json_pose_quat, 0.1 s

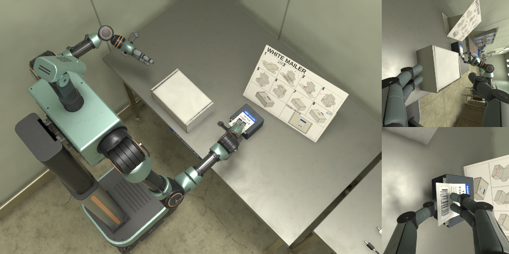R 579 -288 887, 59 31 -75, 79 0 62, 16, tips 0 -17 145, 12 17 146, -12 16 146. L 480 204 992, 36 -80 -48, -16 -56 81, 89, tips 0 54 145, 12 -52 147, -12 -53 147. Base. Camera -47 -759 2672, 24 32 -92, 74 -67 -4
{"right": {"position": [0.579, -0.288, 0.887], "rotation": [0.123, 0.624, 0.696, 0.332], "gripper": 0.016, "thumb": [0.000, -0.017, 0.145], "index": [0.012, 0.017, 0.146], "middle": [-0.012, 0.016, 0.146]}, "left": {"position": [0.480, 0.204, 0.992], "rotation": [0.471, 0.859, 0.014, 0.200], "gripper": 0.089, "thumb": [0.000, 0.054, 0.145], "index": [0.012, -0.052, 0.147], "middle": [-0.012, -0.053, 0.147]}, "base": [0.000, 0.000, 0.000]}

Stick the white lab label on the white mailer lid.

{"right": {"position": [0.577, -0.288, 0.888], "gripper": 0.008, "thumb": [0.000, -0.012, 0.145], "index": [0.012, 0.013, 0.146], "middle": [-0.012, 0.011, 0.146]}, "left": {"position": [0.479, 0.203, 0.992], "gripper": 0.090, "index": [0.012, -0.053, 0.147]}}
